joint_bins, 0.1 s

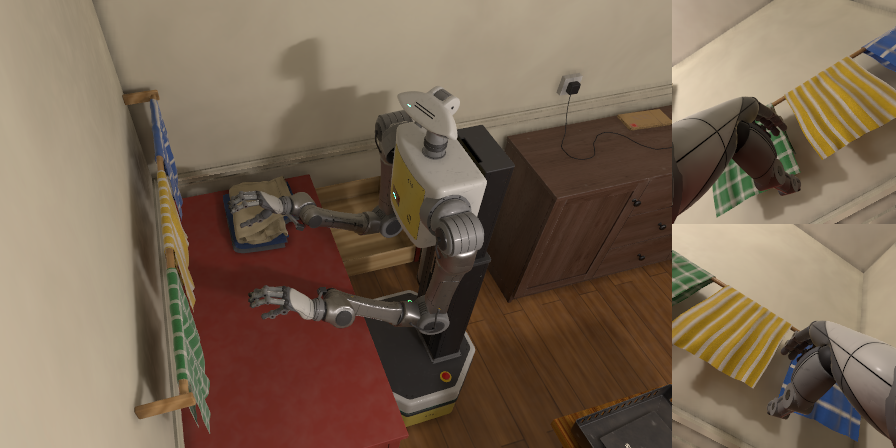R joints -3 -7 -10 123 1 -9 -9, 613 -178 1061, 96 11 -26, 25 3 97, 77, tips 11 5 134, 25 98 136, 7 98 135, -11 99 132. L joints -1 0 -12 116 -27 -4 26, 618 176 1060, 95 -17 -27, -26 5 -96, 77, tips 11 -4 134, 25 -98 135, 7 -98 135, -11 -98 131. Torso joints 765. Base. Camera 670 1047 2328, -20 -64 -74, -96 30 0

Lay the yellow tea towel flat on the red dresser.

135 129 129 114 132 147 125 189 128 128 128 128 128 128 128 128 128 128 128 128 135 117 136 113 133 149 116 191 128 128 128 128 128 128 128 128 128 128 128 128 128 128 128 128
